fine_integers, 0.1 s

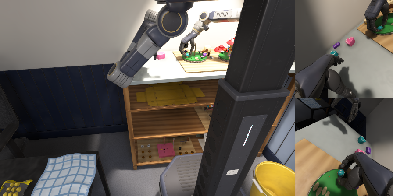R 546 -17 919, -1 -7 -100, 5 100 -7, 27, tips 15 26 125, 24 68 125, 6 67 125, -10 41 65, -21 39 58. L 407 234 975, 0 0 -100, -100 0 0, 96, tips 15 12 123, 21 -106 124, 4 -106 125, -13 -107 122, -28 -104 102. Base. Camera -532 367 1303, 83 -8 -55, -11 -99 -3
54563,-1665,91876,-820,-31284,1113,2714,1521,2554,12452,2406,6807,12490,602,6730,12508,-1005,4095,6460,-2130,3943,5803,40692,23429,97462,22194,-22194,-11,9600,1504,1198,12309,2111,-10566,12424,401,-10620,12530,-1255,-10690,12154,-2815,-10437,10222,0,0,0

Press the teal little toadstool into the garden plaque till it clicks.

54495,-1792,92808,-822,-31364,522,1890,1519,2995,12450,2404,6547,12490,602,6230,12509,-1007,4012,6578,-2075,3875,5989,40678,23395,97476,22203,-22202,-7,9600,1504,1198,12309,2111,-10566,12424,401,-10620,12530,-1255,-10690,12154,-2815,-10436,10222,-1,-3,0
